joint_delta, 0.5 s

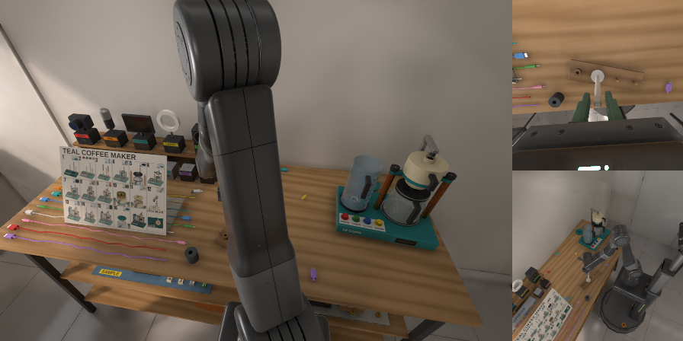R joints -32 30 110 0 41 33, 405 142 176, 0 0 -100, -1 -100 0, 26. Torso joints 529. Base. Camera -85 14 780, 76 12 -64, 15 -99 0

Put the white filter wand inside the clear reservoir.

R500500500500501500474 B500500500
